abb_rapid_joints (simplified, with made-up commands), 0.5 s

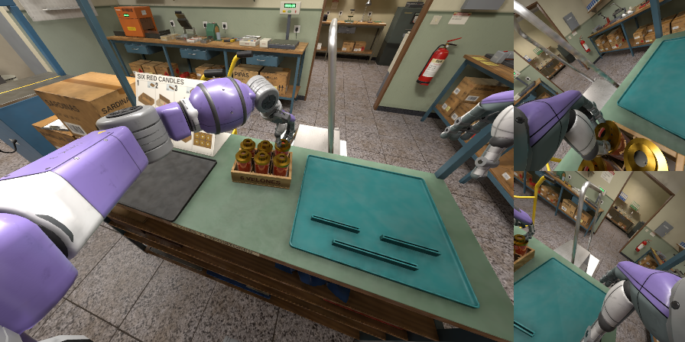R joints 119 66 -79 115 -106 82 -130, 497 -253 307, 0 0 -100, 100 0 0, 96, tips 15 -12 123, 21 106 124, 4 106 125, -13 107 122. L joints 96 30 -76 72 64 -57 19, 656 103 136, 1 0 -100, -92 40 -1, 28, tips 15 -23 124, 24 -67 125, 6 -66 125, -10 -43 56. Torso joints 477. Base. Camera 139 26 508, 66 23 -72, 32 -95 0
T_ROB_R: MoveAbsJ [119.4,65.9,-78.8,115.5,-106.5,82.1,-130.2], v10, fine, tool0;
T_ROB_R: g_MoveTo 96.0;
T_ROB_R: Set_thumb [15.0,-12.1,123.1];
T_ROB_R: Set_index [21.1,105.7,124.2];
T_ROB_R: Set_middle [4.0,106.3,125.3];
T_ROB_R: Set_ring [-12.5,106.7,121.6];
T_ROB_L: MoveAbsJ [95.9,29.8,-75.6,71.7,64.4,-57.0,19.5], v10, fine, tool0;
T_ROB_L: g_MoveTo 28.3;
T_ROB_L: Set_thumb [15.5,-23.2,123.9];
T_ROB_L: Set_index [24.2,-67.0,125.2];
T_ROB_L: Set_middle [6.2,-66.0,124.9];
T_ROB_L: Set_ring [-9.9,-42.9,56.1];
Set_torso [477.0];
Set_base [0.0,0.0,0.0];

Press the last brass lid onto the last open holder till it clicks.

T_ROB_R: MoveAbsJ [119.3,65.9,-78.8,115.5,-106.5,82.0,-130.2], v10, fine, tool0;
T_ROB_R: Set_thumb [14.9,-12.0,123.1];
T_ROB_L: MoveAbsJ [95.5,29.5,-77.6,71.2,64.2,-54.9,20.4], v30, fine, tool0;
T_ROB_L: g_MoveTo 13.6;
T_ROB_L: Set_thumb [19.1,-56.5,112.0];
T_ROB_L: Set_index [21.6,-49.5,119.3];
T_ROB_L: Set_middle [5.6,-51.3,118.9];
T_ROB_L: Set_ring [-9.9,-42.0,55.7];
